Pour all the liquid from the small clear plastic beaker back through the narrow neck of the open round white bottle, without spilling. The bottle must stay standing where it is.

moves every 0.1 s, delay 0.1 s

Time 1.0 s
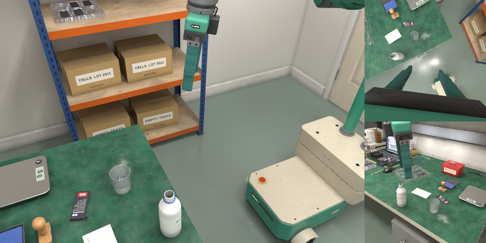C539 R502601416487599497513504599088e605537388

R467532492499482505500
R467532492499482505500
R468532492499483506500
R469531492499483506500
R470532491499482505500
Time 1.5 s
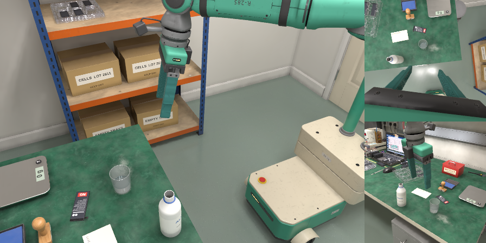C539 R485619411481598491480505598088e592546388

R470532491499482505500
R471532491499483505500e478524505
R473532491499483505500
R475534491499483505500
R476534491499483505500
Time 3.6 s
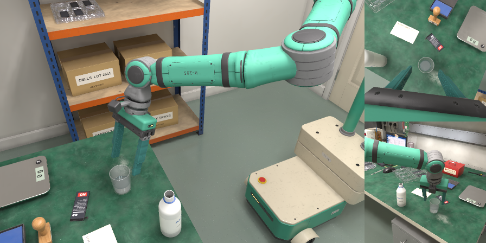C539 R457662399476594476428500570088e567575398

R493527493
R494524494
R495517496
R497511497
R498505498
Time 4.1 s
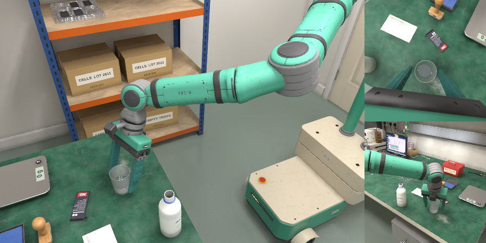C539 R453676396476594476428500570088e563583401

R499502499
hold
hold
hold
R500500500500500500467
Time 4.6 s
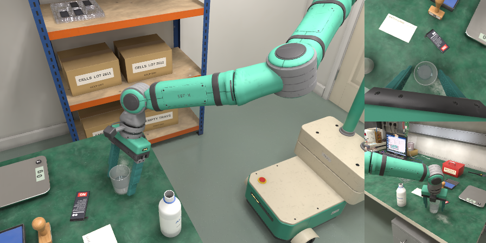C539 R453678395476594476428500570088e562584402

hold
hold
hold
hold
hold
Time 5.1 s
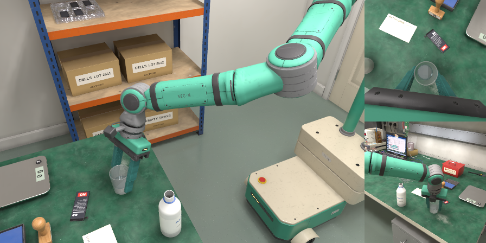C539 R453678395476594476428500570058e563584402

R500496500
R501490500
R502481499501499500500
R502474499502497500500
R502469500506494500500
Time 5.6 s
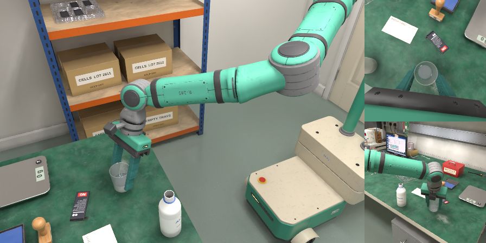C539 R454674395476594476428499569058e564582401

R503466500509491500500
R506466497511488501500
R509469495511487502500
R512472493512488502500
R514475491512488503500
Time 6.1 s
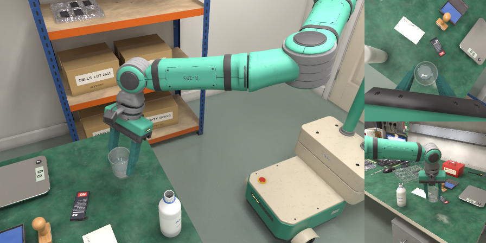C539 R456656394477596487417488554058e568575397

R516478487511487503500
R517481486511487504500
R518485485511488505500
R519489484510488505500
R519493483510487505500
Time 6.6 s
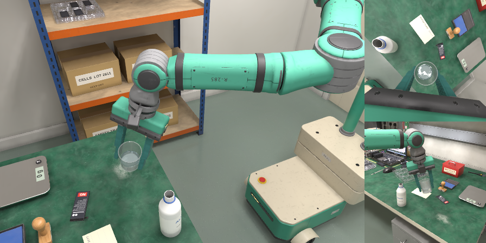C539 R465644387471596502408472528058e582574391

R519496482510487506500
R519500483510488506500
R517503483509489506500
R512505485507491506500
R510505486505492505500
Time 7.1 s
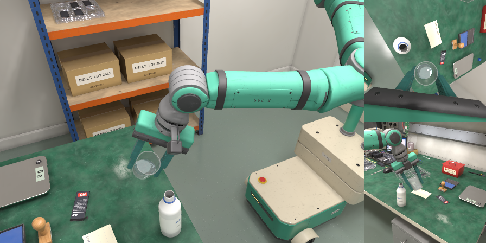C539 R475643378459591511409459500058e600581387

R507505490504494504500
R506504492503495503500
R503503496
R502502497501498501500
hold
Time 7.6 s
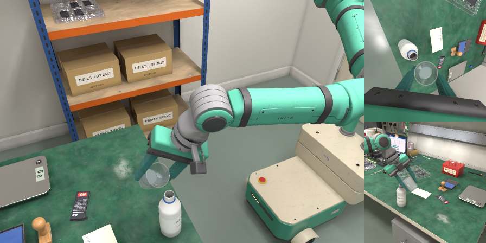C539 R479646373452587512412453487058e607587387

hold
hold
hold
hold
hold
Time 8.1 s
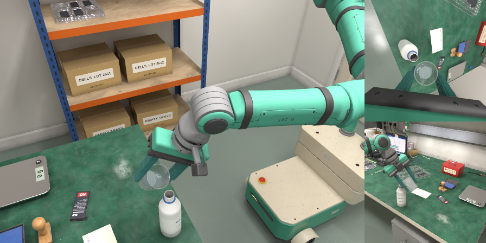C539 R479646372451586513413453486058e608587387

R500500501
R499500501
R499500501
hold
hold
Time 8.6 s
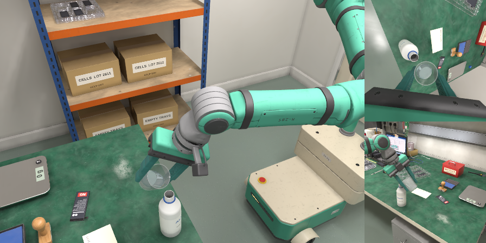C539 R479646372451586513413453486058e608588387

hold
hold
hold
hold
hold
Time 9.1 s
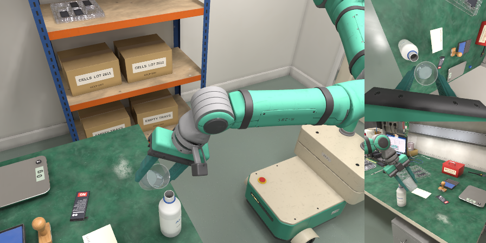C539 R479646372451586513413453486058e608588387

hold
R501500499
R501500498
hold
hold
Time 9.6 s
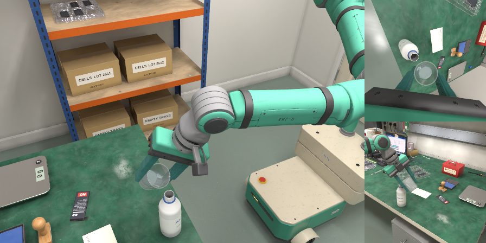C539 R479646373451586513413453486058e608588388

R500499500
hold
hold
hold
R500500501
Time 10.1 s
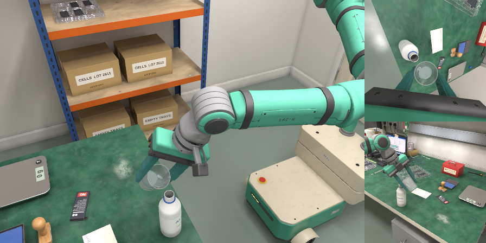C539 R480646372451586512413453486058e608587387

hold
R499500501
hold
R499500501
hold
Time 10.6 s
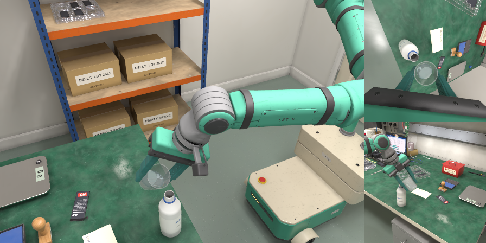C539 R479646372451586513413453486058e608588387

R501500499
hold
hold
hold
R500499500
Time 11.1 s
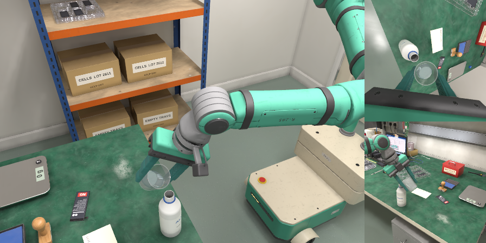C539 R480646372451586513413453486058e608588387

hold
hold
hold
hold
hold
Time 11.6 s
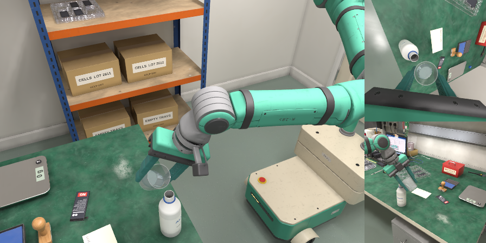C539 R480646372451586513413453486058e608587387

hold
hold
hold
R499500501501500501500
R499500501502500502500
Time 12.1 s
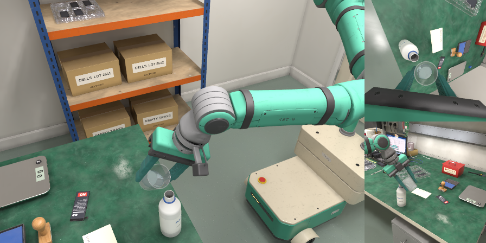C539 R480646372451586513413453486058e608587387

R500500500503500503500
R501500499504500505500
R501500500505500505500
R502501500505500505500
R501501499505500505500
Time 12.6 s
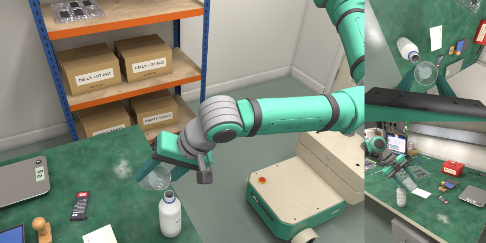C539 R479646373446583517416449484058e611592389

R501500497505500505500
R500500499505500505500
R500498499505500505500
R500497500504500505500
R500497500504500504500
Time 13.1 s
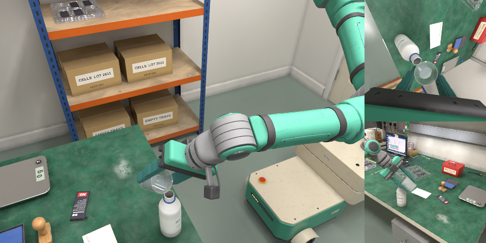C539 R480646372438574526421442478058e613598390

R500497501504500504500
R500498501503500503500
R500499501503500503500
R499499501502500502500
R499499500502500502500
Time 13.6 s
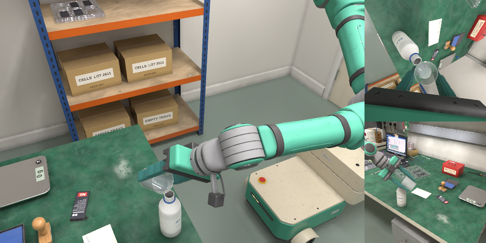C539 R480645372433568530425439474058e615603392

hold
R500499501501500501500
R501498500501500501500
R500499500501500501500
hold
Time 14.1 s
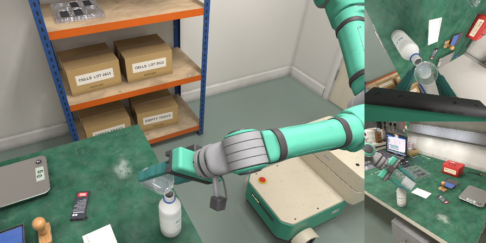C539 R480644372432566532427437472058e616604392

hold
R499499501501500501500
hold
hold
hold
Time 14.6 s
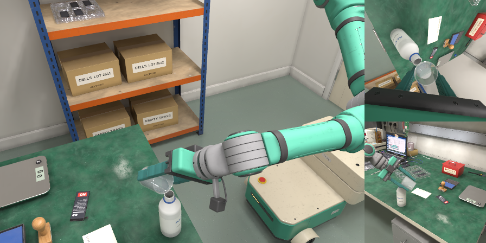C539 R480644372431564533428437472058e615605393

R501499499501500501500
hold
hold
hold
R500500500501500501500
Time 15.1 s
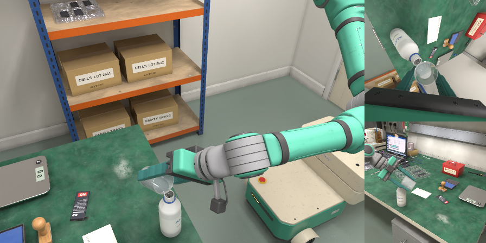C539 R480644372430563533429436471058e615605393

hold
hold
R500499500
R501499501500500501500
R500499500501500501500
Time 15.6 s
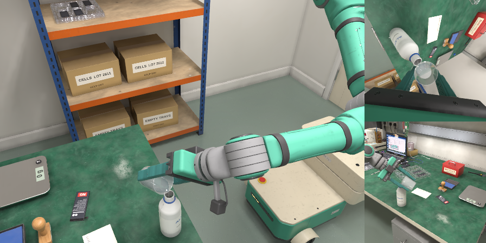C539 R480644372430562534429436471058e615606393

R500499499
hold
R500499499501500501500
hold
R501499500
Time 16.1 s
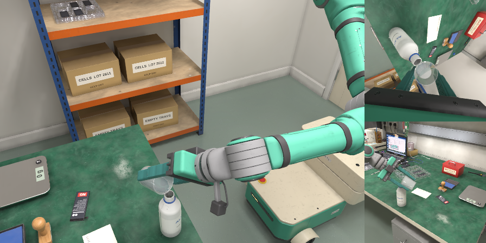C539 R480644372429561535430435470058e615607393

hold
R499500502501500501500
hold
hold
R499499500
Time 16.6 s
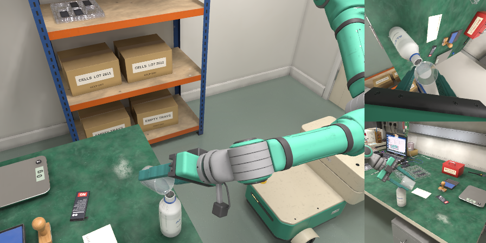C539 R480644372428560535431435469058e616607394

R499499500501500501500
R500499500
R501500499
hold
hold
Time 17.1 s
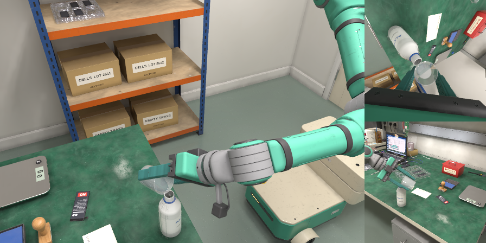C539 R480643372427559536431435468058e616608394

hold
hold
R500499500
R500499500501500501500
hold
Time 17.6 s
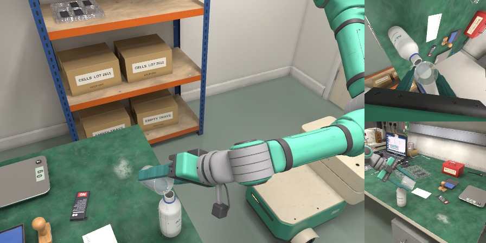C539 R480643372427559536431435468058e616608394

hold
R501499500
R501499500501500501500
hold
hold
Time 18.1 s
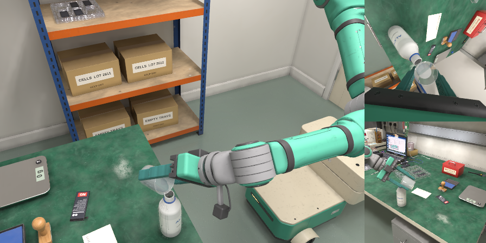C539 R480643372427557537432434467058e616609394

R500499500500500501500
R500499500501500501500
hold
hold
R500499500500500501500
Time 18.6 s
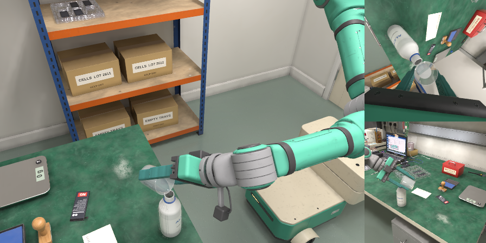C539 R480643372426556538433434466058e616609395

R500499500501500501500
hold
hold
R500499500500500501500
R500499500501500501500
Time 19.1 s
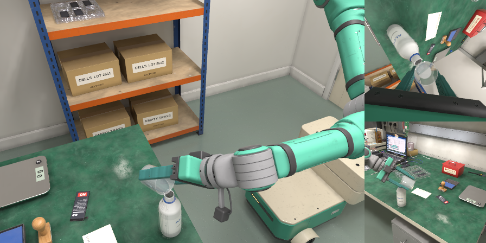C539 R480643372425555538434433466058e616610395

R500499500501500501500
hold
hold
R500499500501500501500
hold
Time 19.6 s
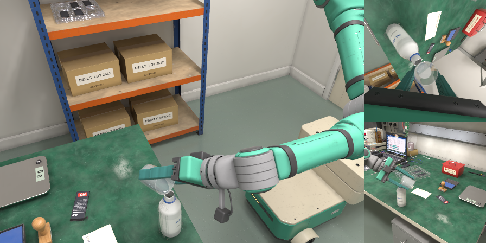C539 R480642372425553538435433465058e616611395

hold
R500500500501500501500
hold
hold
hold
